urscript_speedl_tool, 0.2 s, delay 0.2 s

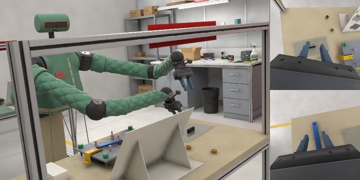R 248 559 1971, 40 80 45, 74 0 -67, 45. L 290 343 1751, 24 84 -49, -90 0 -43, 36. Base. Camera 616, -1 18 98, 100 8 0

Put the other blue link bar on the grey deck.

speedl(in_tool([-0.040, 0.005, 0.051, 0.00, 0.00, 0.00]), a=5) # right
rq_move(150) # right
speedl(in_tool([0.000, 0.000, 0.000, 0.00, 0.00, 0.00]), a=5) # left
rq_move(172) # left
set_base([0.000, 0.000, 0.00])
